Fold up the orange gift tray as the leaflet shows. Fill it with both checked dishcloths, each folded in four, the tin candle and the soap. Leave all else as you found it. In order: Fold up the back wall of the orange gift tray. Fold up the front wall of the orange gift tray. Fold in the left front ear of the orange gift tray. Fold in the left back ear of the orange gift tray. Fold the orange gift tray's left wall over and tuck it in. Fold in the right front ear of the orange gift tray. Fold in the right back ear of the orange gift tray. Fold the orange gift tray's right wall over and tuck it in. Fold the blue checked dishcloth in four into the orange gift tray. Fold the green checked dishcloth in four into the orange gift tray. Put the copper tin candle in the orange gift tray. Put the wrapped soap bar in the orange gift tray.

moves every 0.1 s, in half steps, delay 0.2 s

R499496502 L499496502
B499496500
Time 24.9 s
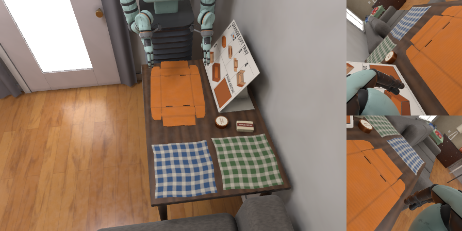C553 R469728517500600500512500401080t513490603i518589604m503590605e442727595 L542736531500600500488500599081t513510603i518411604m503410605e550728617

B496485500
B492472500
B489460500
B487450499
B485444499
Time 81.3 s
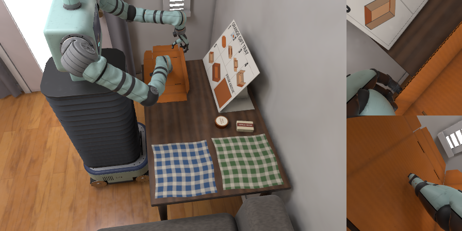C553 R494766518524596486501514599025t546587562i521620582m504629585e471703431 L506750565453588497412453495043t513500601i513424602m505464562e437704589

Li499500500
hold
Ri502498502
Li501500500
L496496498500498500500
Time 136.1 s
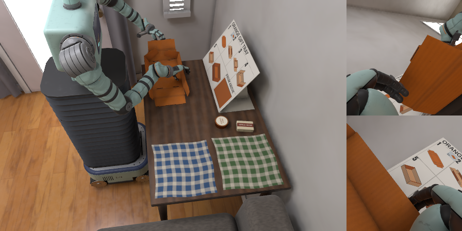C553 R511759519535592520581460543052t512508604i518572606m503573606e440723436 L479754589552558437462581545050t513492605i518429605m504429606e407693610

R500504500496504503500t501506500i500497500m500498500
R500504500496504503500t502516498i500490499m500495499
R501504498499504502500t502520496i500487498m500493498
R501502498499504502500t503528491i499481495m500488497
R498500499498504504500t502518494i499487497m500491498
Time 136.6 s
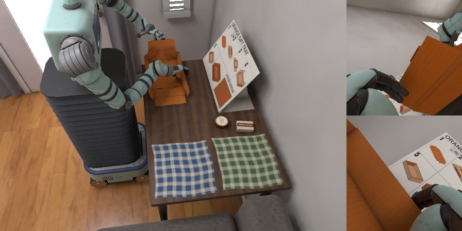C553 R510760520532593516584464541038t512515604i518565605m503567605e440723438 L479754589552558437462581545050t513492605i518429605m504429606e407693610

R496498498498504504500t501515495i500488497m500491499
R496500498498504504500t501512496i500491498m500494499
R498502499498504504500t500510496e506498505
R500502500498504504500t501515494i499487496m500493499e513496501
R500504500498502504500m500493499e513494501
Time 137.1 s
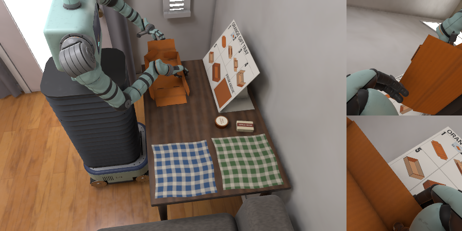C553 R510761520530594514586467539003t515536600i517550602m503554603e439723441 L479754589552558437462581545050t513492605i518429605m504429606e407693610

R501504498498502504500t501515493i500485494e510494502
Rt502516492i500484493m501495499e505498503
R499506497t501517492i500483493
Rm500495499
R499506497m500495498
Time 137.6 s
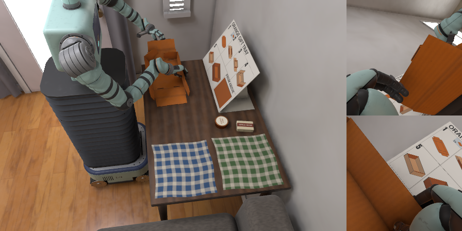C553 R510761520527596512588471537000t514538600i517549603m503547602e441722441 L479754589552558437462581545050t513492605i518429605m504429606e407693610

hold
hold
R501508498
hold
Ri503483492
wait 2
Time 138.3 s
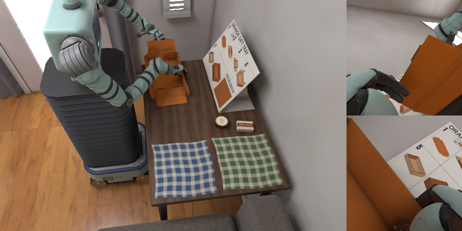C553 R510761520527596512588470537000t514538600i514548603m504546603e441722441 L479754589552558437462581545050t513492605i518429605m504429606e407693610

hold
hold
R499510497
hold
Rt500516492i503482492m500494497
R502510496
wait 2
L497496488500504500500
L493496477500508500500
L493494472500510500500
